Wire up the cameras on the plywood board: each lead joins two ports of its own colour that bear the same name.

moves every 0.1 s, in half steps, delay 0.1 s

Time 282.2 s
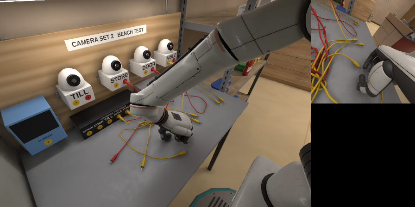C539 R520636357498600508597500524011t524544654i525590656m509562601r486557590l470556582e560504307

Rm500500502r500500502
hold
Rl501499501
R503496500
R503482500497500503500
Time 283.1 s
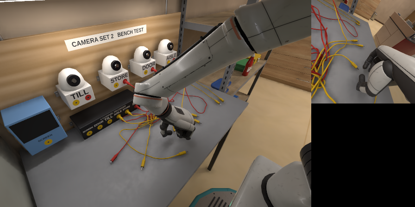C539 R520630356494600499595506529011t525544654i525590656m509562605r486557594l470555584e566501305

R506482502468478507500
R506484502471478507500
R507484501472478508500
R507486501472478508500
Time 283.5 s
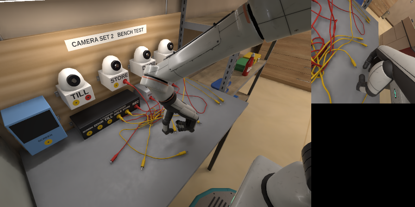C539 R521627355490596475589520542011t525544654i525590656m509562605r486557594l470555584e571499307

R506486502473478511500
R504488501474476513500
R507488501476476514500
R507488501476476514500
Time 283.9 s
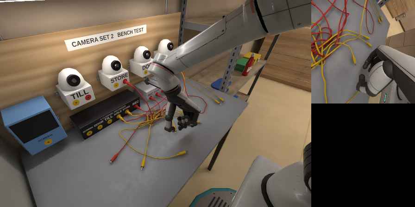C539 R521624355489590457580534550011t525544654i525590656m509562605r486557594l470555584e574499309

R507490501477474515500
R506490499479474516500
R506490499479474516500
R506490502482474516500
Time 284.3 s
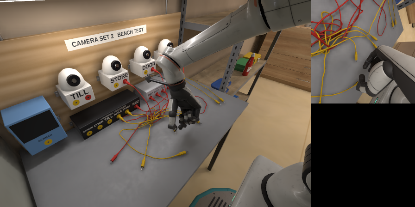C539 R523621354489579440564552556011t525544654i525590656m509562605r486557594l470555584e577498311

R506492502483474517500
R507490501482474519500
R506490499484474520500
R504490501486474520500
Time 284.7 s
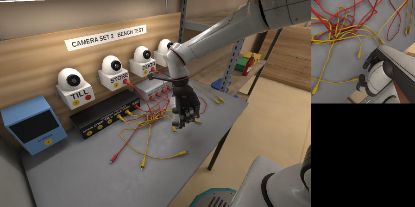C539 R524619353494567426541569559011t525544654i525590656m509562605r486557594l470555584e578499313

R506492502486474520500
R505492504487472523500
R503492505488472524500
R502492507491474524500
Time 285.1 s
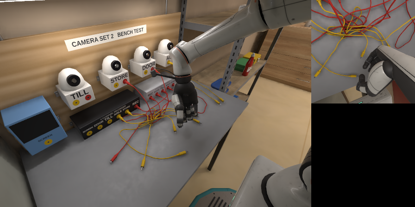C539 R525617354501558419516580558011t525544654i525590656m509562605r486557594l470555584e579499316

R502492507491474524500
R501494506492474522500
R499496507494474523500
R498498509495474525500
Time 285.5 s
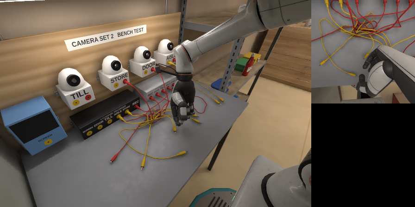C539 R525615355508554416491584553011t525544654i525590656m509562605r486557594l470555584e579500319

R498498509495472525500
R496500507495472525500
R496502507498474524500
R498502509500474526500
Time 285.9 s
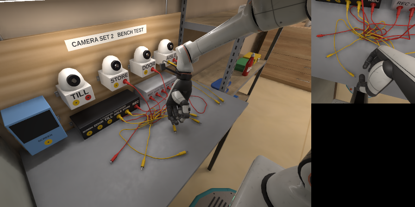C539 R525615357517553417464582545011t525544654i525590656m509562605r486557594l470555584e579502322

R496502507500474526500
R495502506500474526500
R496504505500474526500
R498504506501474524500
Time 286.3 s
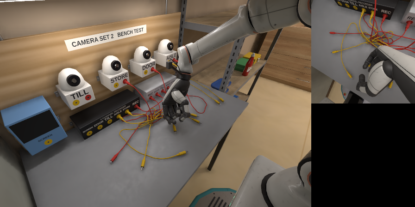C539 R524616359523557421440572535011t525544654i525590656m509562605r486557594l470555584e578503325

R496504507503474525500
R496504505504476527500
R497504503504476527500
R497506503504474527500
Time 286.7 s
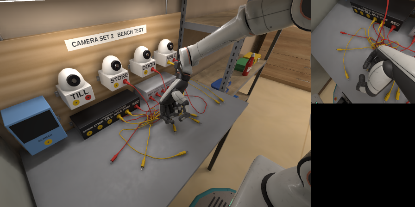C539 R523618361527564428422558523011t525544654i525590656m509562605r486557594l470555584e578505328

R496506505505474525500
R496506505507476526500
R497506503507476526500
R497506503507478526500
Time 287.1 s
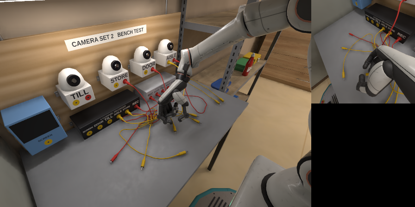C539 R522620363527573437409540508011t525544654i525590656m509562605r486557594l470555584e578506330

R497508503508478528500
R497508503508476528500
R497508503508478528500
R496508505511478527500
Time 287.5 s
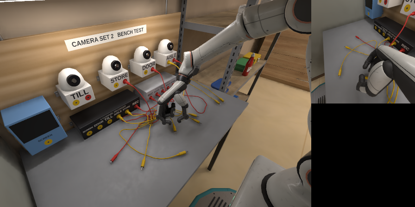C539 R521622364523581445403523494011t525544654i525590656m509562605r486557594l470555584e578506331

R496512505511478527500
R496520505510480526500
R495526506506484521500
R496518505504492511500
